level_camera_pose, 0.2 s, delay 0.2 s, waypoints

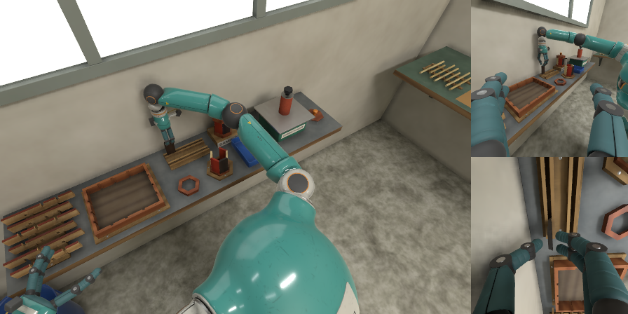R -292 821 752, 0 100 0, 52 0 -85, 20, tips 0 -19 145, 12 17 147, -12 18 146. L -420 686 199, 32 7 94, 94 4 -33, 126, tips 0 75 145, 12 -74 147, -12 -74 147. Base. Camera 937, 0 78 62, 100 0 0
R427705438500600500552500415020t500500500i500500500m500500500 L395672300532507594594504467126t500500500i500500500m500500500 B500500500

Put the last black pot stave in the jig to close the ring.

R427711438500600500552500415008t500506500i500493500m500492500
